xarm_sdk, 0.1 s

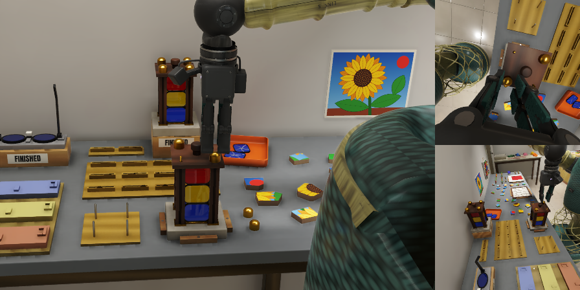R 521 198 996, 0 0 -100, 99 -13 0, 24. Base. Camera -481 383 1426, 90 -17 -40, -17 -98 3
arm.set_servo_cartesian([520.8, 197.8, 995.7, -180.0, -0.1, 82.4])
arm.set_gripper_position(186)
base.move(0.0, 0.0, 0.0)

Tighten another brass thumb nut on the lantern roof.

arm.set_servo_cartesian([520.3, 198.6, 994.9, -179.8, -0.1, 107.4])
